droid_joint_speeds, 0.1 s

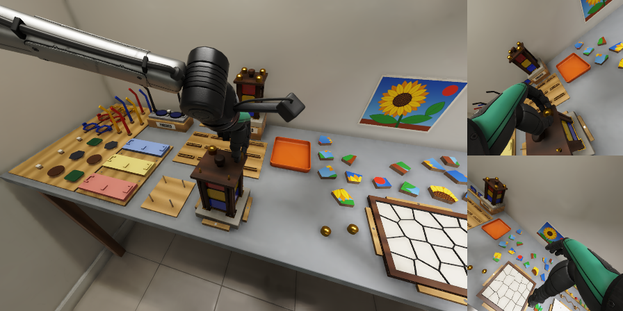R joints 129 80 -67 109 -87 104 -151, 408 -364 418, 1 0 -100, 100 -1 1, 96, tips 15 -12 123, 21 106 124, 4 106 125, -13 107 122, -28 104 102. L joints 142 36 -122 124 76 -60 86, 470 56 179, 0 1 -100, -99 10 0, 13, tips 15 -33 124, 24 -60 125, 6 -61 125, -10 -41 57, -21 -41 52. Torso joints 207. Base. Head 9 33. Camera 161 14 461, 72 13 -68, 15 -99 -3

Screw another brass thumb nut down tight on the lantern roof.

[0.00, 0.00, 0.00, 0.00, 0.00, 0.00, 0.00, 0.00, 0.000, 0.000, 0.000, 0.000, 0.000, 0.000, 0.000, 0.000, 0.000, 0.000, 0.000, 0.000, 0.000, 0.000, 0.000, -0.23, 0.47, 0.07, -0.18, 0.70, 0.81, -2.39, 1.00, 0.001, 0.009, 0.000, 0.000, 0.000, 0.000, 0.000, 0.000, 0.000, -0.009, -0.008, -0.006, 0.000, 0.000, 0.000, -0.002, 0.000, 0.000, 0.00, 0.00, 0.00]
